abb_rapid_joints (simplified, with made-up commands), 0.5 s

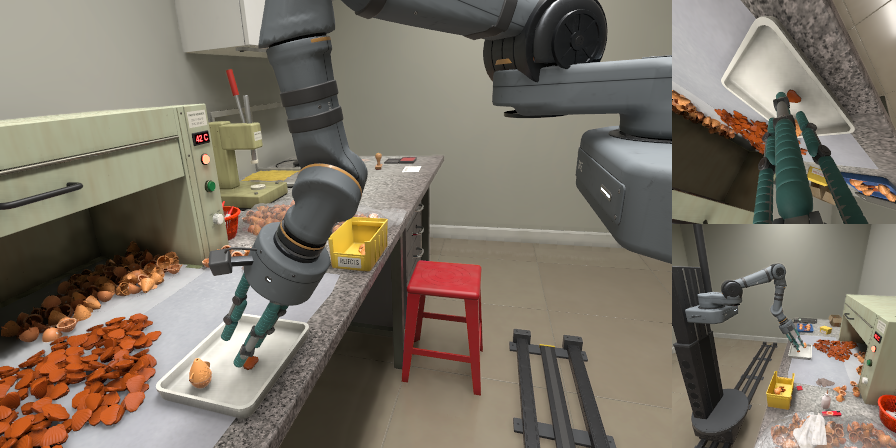R joints 11 -44 63 125 41 -47 110, 604 117 804, 55 -1 -84, -84 2 -55, 39. Torso joints 810. Base. Camera 269 562 1163, 34 -88 -32, -94 -33 -7
MoveAbsJ [11.0,-44.4,63.0,125.4,40.9,-47.1,109.7], v10, fine, tool0;
g_MoveTo 39.4;
Set_torso [810.1];
Set_base [0.0,0.0,0.0];

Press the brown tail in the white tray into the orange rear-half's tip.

MoveAbsJ [11.5,-44.5,66.5,123.2,40.2,-48.4,110.9], v40, fine, tool0;
